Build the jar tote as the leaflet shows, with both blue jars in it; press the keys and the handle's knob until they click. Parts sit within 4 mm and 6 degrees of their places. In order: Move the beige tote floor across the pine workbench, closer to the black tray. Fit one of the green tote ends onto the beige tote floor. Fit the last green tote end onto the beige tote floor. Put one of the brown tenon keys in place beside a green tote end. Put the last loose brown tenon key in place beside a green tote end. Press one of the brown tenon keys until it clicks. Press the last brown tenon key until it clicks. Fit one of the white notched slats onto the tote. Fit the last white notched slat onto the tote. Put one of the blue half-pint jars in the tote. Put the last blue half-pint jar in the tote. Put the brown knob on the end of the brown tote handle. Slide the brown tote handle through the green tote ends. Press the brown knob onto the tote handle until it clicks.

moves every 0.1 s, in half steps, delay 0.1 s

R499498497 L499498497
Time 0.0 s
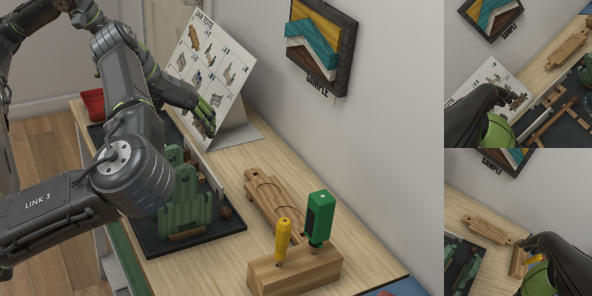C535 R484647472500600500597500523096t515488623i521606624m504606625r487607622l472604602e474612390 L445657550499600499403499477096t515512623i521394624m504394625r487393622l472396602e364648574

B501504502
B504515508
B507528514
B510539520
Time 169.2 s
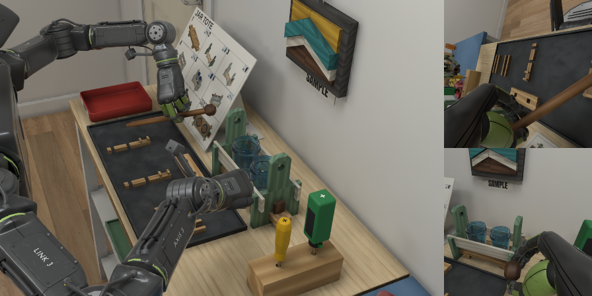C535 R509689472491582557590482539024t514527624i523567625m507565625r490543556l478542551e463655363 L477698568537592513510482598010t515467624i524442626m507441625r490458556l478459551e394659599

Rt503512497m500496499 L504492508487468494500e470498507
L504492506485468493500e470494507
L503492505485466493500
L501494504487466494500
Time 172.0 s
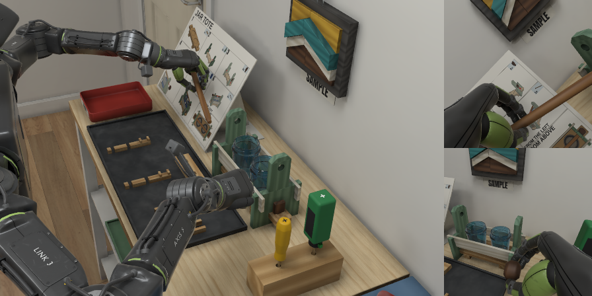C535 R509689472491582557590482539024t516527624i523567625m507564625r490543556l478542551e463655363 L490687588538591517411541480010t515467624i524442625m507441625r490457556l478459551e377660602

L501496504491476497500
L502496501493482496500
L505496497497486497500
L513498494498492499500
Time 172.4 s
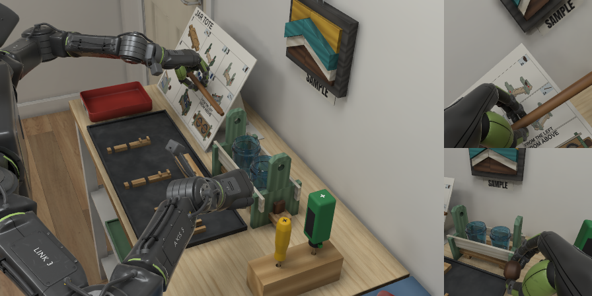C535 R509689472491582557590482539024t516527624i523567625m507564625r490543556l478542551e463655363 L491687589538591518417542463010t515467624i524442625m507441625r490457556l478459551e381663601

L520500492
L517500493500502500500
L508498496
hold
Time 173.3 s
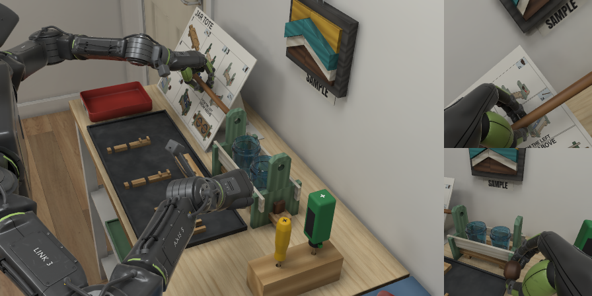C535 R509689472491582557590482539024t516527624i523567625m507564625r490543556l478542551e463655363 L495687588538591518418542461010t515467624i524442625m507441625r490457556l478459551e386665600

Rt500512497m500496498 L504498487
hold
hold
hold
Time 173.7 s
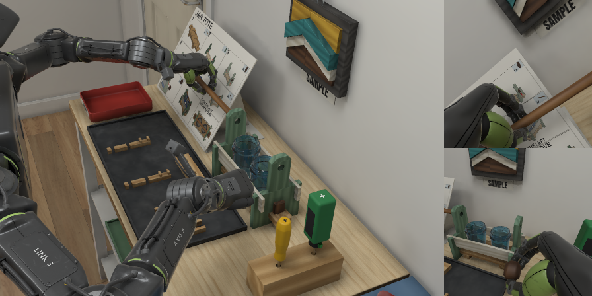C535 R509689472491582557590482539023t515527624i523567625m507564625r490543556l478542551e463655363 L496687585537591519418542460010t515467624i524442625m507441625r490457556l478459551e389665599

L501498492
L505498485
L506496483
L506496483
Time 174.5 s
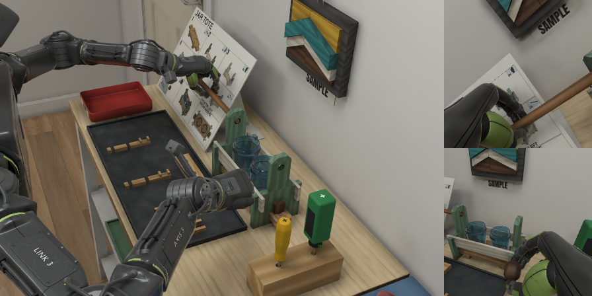C535 R509689472491582557590482539023t515527624i523567625m506564625r490543556l478542551e463655363 L498687580537591519418542460010t515467624i524442625m507441625r490457556l478459551e393667598

L513498468500500500500
L517496461
L519498456
L520498452
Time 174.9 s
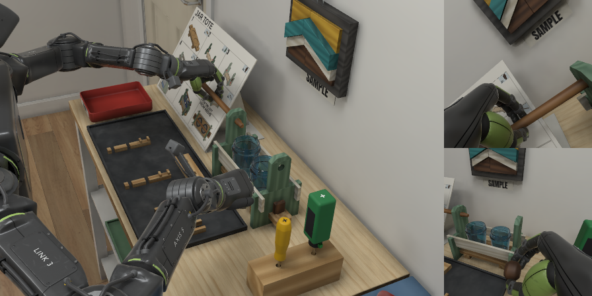C535 R509689472491582557590482539024t515527624i523567625m506564625r490543556l478542551e463655363 L502687574537591520419542460010t515467624i524442625m507441625r490457556l478459551e399667596

L521498448
L521496448
L521498448e547502473
L523498451e545500473
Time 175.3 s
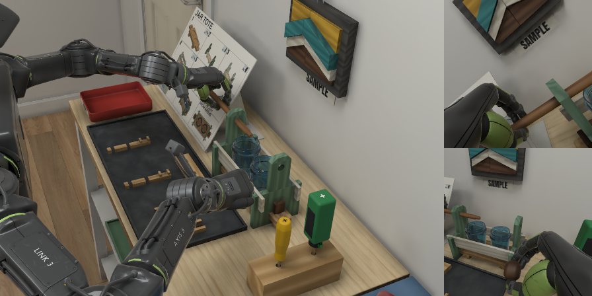C535 R509689472491582557590482539024t515527624i523567625m506564625r490543556l478542551e463655363 L507687563537591520419542460010t515467624i524442625m507441625r490457556l478459551e409670591

L519498456e540500473
L514498465
L506496481
hold
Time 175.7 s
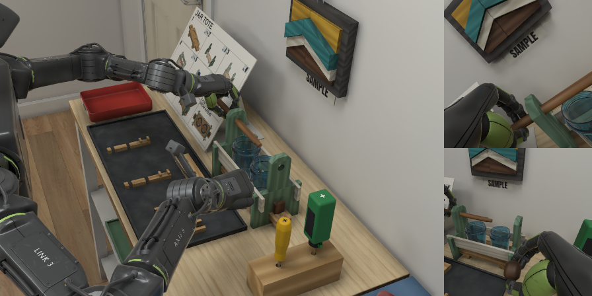C535 R509689472491582557590482539024t515527624i523567625m506564625r490543556l478542551e463655363 L511687554537591520419542460010t515467624i524442625m507441625r490457556l478459551e417670586

hold
hold
hold
hold
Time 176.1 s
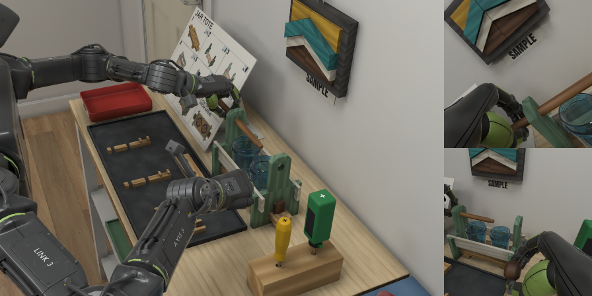C535 R509689472491582557590482539024t515527624i523567625m506564625r490543556l478542551e463655363 L511687553537591520419542460010t515467624i524442625m507441625r490457556l478459551e418670585

L497498501
hold
hold
L497498501t502490497i499505499m499504498
Lt500501500i500501500m500501500
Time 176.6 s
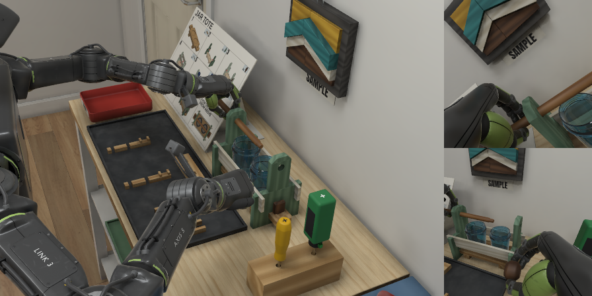C535 R509689472491582557590482539024t515527624i523567625m506564625r490543556l478542551e463655363 L511687553537591520419542460010t515467624i524442625m507441625r490457556l478459551e418670585

Lt500502500i500498500m500498500
Lt500504500i500496500m500496500
Lt500509500i500489500m500489500r500501502l500501501
Lr500500504l501502505
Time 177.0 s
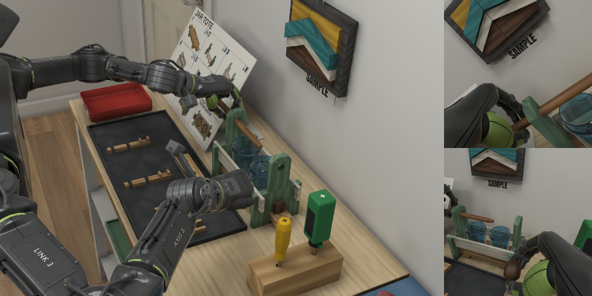C535 R509689472491582557590482539024t515527624i523567625m506564625r490543556l478542551e463655363 L511687553537591520419542460016t515470624i524439626m506439625r490457556l478459551e418670585

Lt500504500r500501504l500501504
hold
Lr500503504l500500503
Lr500502505l500500503
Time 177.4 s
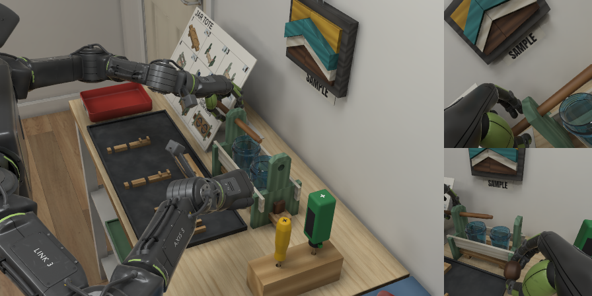C535 R509689472491582557590482539024t515527624i523567625m506564625r490543556l478542551e463655363 L511687553537591520419542460032t515477624i524430626m507430625r490458560l478460555e418670585

hold
Ll501500502
Lr500500501
hold
Ll500501501
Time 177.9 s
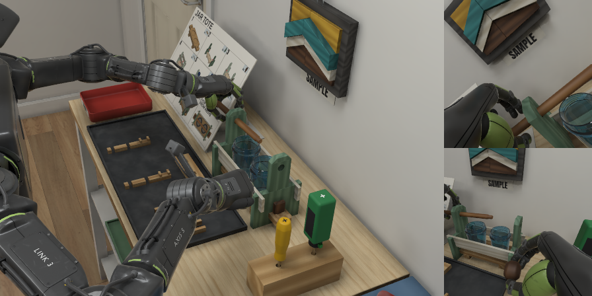C535 R509689472491582557590482539024t515527624i523567625m506564625r490543556l478542551e463655363 L511687553537591520419542460032t515477624i524430626m507429625r490460566l479460559e418670585

L494490498t500499500i500501500m500501500
L489476494
L480460491499502497500
L467450485497504497500
Rt503512497 L470450471493504496500
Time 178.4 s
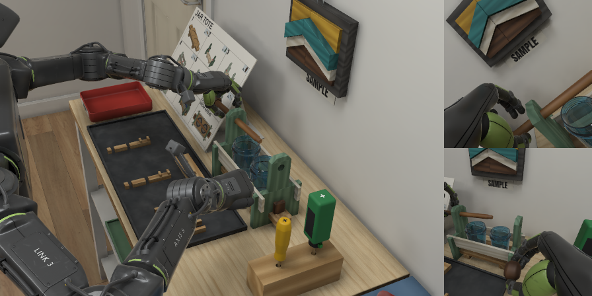C535 R509689472491582557590482539024t515527624i523567625m506564625r490543556l478542551e463655363 L510683552538590519419543460031t516476624i524431626m507430625r490460566l478461560e418669586

L485460455491504495500
L510478438493504496500
L535492427492504497500e556498453
L549506428494502498500e557500447
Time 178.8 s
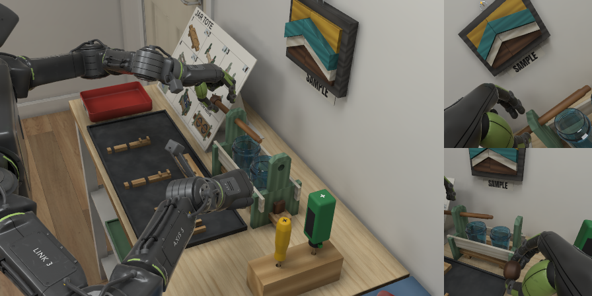C535 R509689472491582557590482539024t517527624i523567625m506564625r490543556l478542551e463655363 L507675543542590514419543461030t516476624i524431626m507430625r490460566l478461560e421667584

L551516441496500499500e549506449
L542522461496498501500e535510459
L527522482
L516522495496500499500
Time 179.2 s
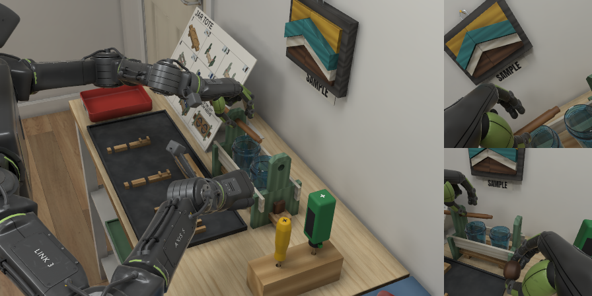C535 R509689472491582557590482539024t517527624i523567625m506564625r490543556l478542551e463655363 L518678530541590510419542459030t516476624i524431626m507430625r490460566l478461560e432668573

L512522502
Rt500512497 L509522505
L508520503
L506516502501500498500
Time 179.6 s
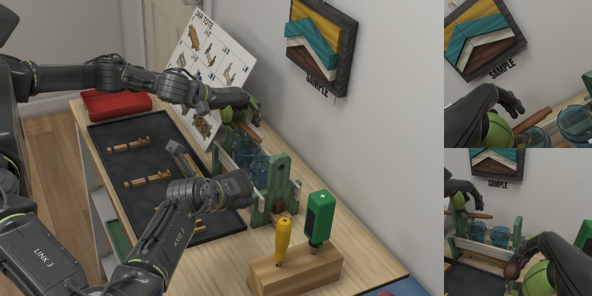C535 R509689472491582557590482539024t517527624i523567625m506564625r490543556l478542551e463655363 L521683529542590509419541459030t516476624i524431626m507430625r490460566l478461560e432670571

hold
hold
hold
L497498503
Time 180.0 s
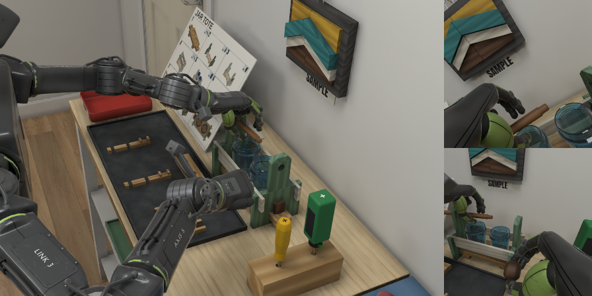C535 R509689472491582557590482539024t516527624i523567625m506564625r490543556l478542551e463655363 L523686529542590509419542459030t516476624i524431626m507430625r490460566l478461560e432672571

hold
L499498504
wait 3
Lt499495500i500507500m500505500
hold
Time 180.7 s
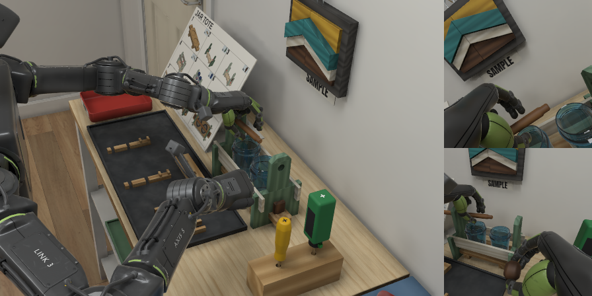C535 R509689472491582557590482539024t516527624i523567625m506564625r490543556l478542551e463655363 L523686530542590509419542459030t516476624i524431626m507431625r490460566l478461560e432672571

Lt500495500i500507499m500505500
Lt500496500i500507499m500505500
Lt500496500i500506500m500505500
Lt500496500m500505500
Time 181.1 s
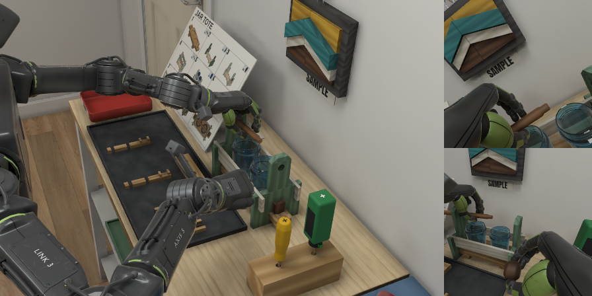C535 R509689472491582557590482539024t516527624i523567625m506564625r490543556l478542551e463655363 L523686530542590509419542459015t515470624i524441625m507438625r490460566l478461560e432672571

Lt500501500i499499500m500505500
Lt500501500m500505500
Lt500495499i499504499m500502499
Lt501485496i499508498m499504497r500499498l501499498
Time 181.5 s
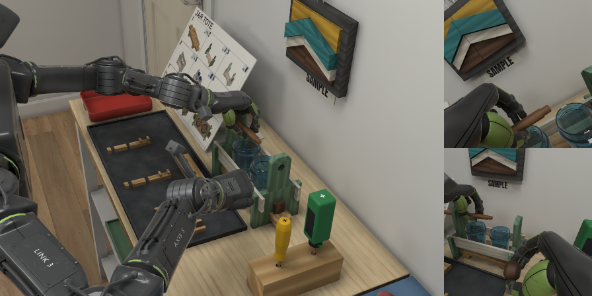C535 R509689472491582557590482539024t516527624i523567625m506564625r490543556l478542551e463655363 L523686530542590509419542459014t515471625i523441626m507443626r490460566l478461560e432672571

Lt502478493i499511497m499507496r500500497
Lt502478492i498511496m499509496r500500497l501500497
Lt502479493r500500497l500500498
Lr500500497l500500498
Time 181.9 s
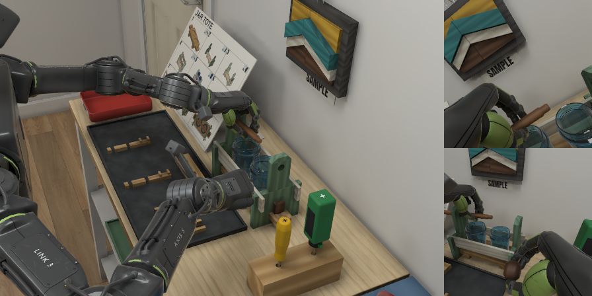C535 R509689472491582557590482539024t516527624i523567625m506564625r490543556l478542551e463655363 L523686530542590509419542459010t515467624i524443626m506442625r490460563l479461557e432672571

Lr500500497l501500498
Lr500500497l501499498
hold
L496496499i498512496r500499497l500500498
hold
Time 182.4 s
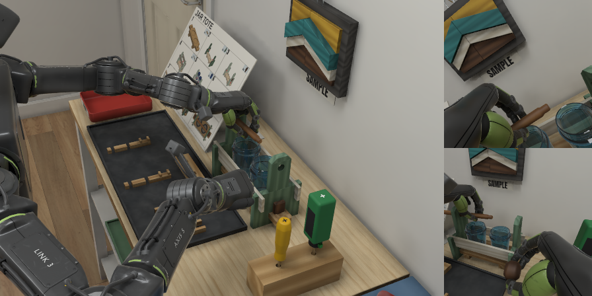C535 R509689472491582557590482539024t516527624i523567625m506564625r490543556l478542551e463655363 L523686530542590509419542459010t515468624i523443626m506442625r490460559l479460554e432672571

Ll500500498
L497498501
Lr499499499l500499499
hold
L497500501504500501500
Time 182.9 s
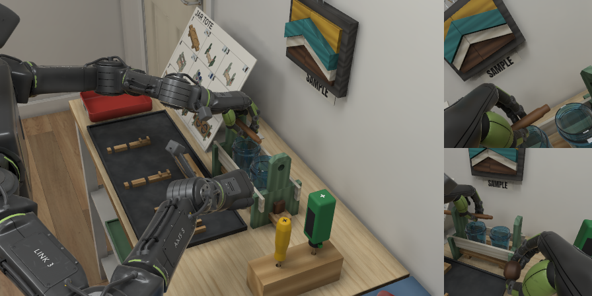C535 R509689472491582557590482539024t516527624i523567625m506564625r490543556l478542551e463655363 L523686529542590509419542459010t515468624i524443626m506442625r490459556l479459551e432672571

L500502500505498504500i498512495r500498499l500499499
L501502498507498504500
L501502498508498503500
L500502500508498503500
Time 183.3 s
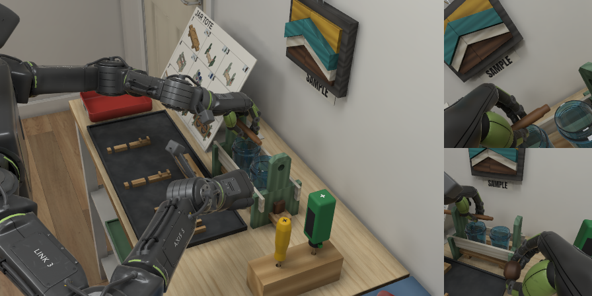C535 R509689472491582557590482539024t516527624i523567625m506564625r490543556l478542551e463655363 L523687529540591513419542460010t515468624i524443626m506443625r490457555l478458550e433671570

L501504498507498504500
L508502484505498504500
L515500467504498501500
L518498458e528490461
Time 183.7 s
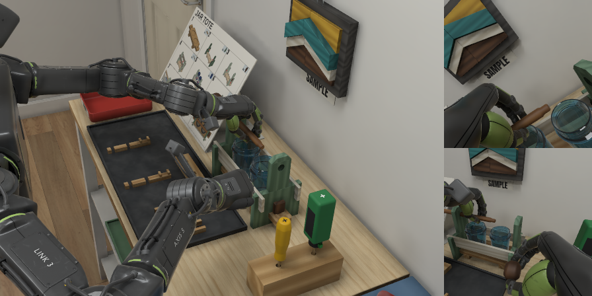C535 R509689472491582557590482539024t516527624i523567625m506564625r490543556l478542551e463655363 L525687527538591518418542460010t515468624i524443626m506443625r490457555l478458550e436671567

L519498456e526490460
L518496458e524492459
L515498461
L513498468
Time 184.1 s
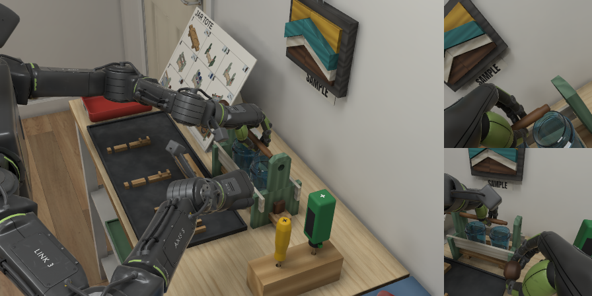C535 R509689472491582557590482539024t516527624i523567625m506564625r490543556l478542551e463655363 L529688517537591518418542460010t515468624i524443626m506443625r490457555l478458550e441669558

L508496477
L504496489
hold
hold
